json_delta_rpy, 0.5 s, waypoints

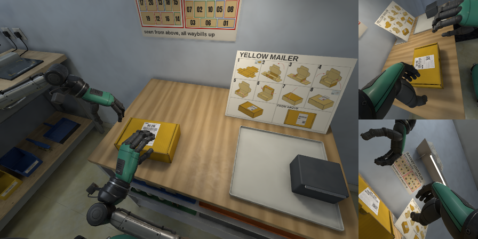R 460 -66 953, 87 -28 -40, 47 24 85, 40, tips 15 19 125, 21 74 125, 4 74 125, -12 75 122, -28 77 109. L 519 135 947, -14 4 -99, -56 82 11, 56, tips 15 -12 124, 21 -82 125, 4 -82 126, -12 -83 122, -28 -85 109. Base. Camera 222 -307 1392, 61 30 -73, 34 -93 -9

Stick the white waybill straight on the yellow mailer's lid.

{"right": {"position": {"x": 0.3, "y": 0.0, "z": -0.5}, "thumb": {"thumb_x": 0.1, "thumb_y": -0.3, "thumb_z": 0.0}, "index": {"index_x": 0.0, "index_y": 0.1, "index_z": 0.0}, "middle": {"middle_x": 0.0, "middle_y": 0.1, "middle_z": 0.0}, "ring": {"ring_x": 0.0, "ring_y": 0.1, "ring_z": 0.0}, "little": {"little_x": 0.0, "little_y": 0.2, "little_z": 0.0}}, "left": {"position": {"x": 1.8, "y": 13.1, "z": 1.6}, "rotation": {"roll": 0.2, "pitch": 0.2, "yaw": 0.0}, "thumb": {"thumb_x": 0.1, "thumb_y": 0.0, "thumb_z": 0.0}, "index": {"index_x": 0.3, "index_y": -0.5, "index_z": 0.0}, "middle": {"middle_x": 0.0, "middle_y": 0.4, "middle_z": -0.2}, "ring": {"ring_x": 0.0, "ring_y": 0.5, "ring_z": 0.5}, "little": {"little_x": 0.4, "little_y": 0.2, "little_z": 0.1}}, "base": {"forward": 0.0, "left": 0.2, "turn_left": 0.0}}
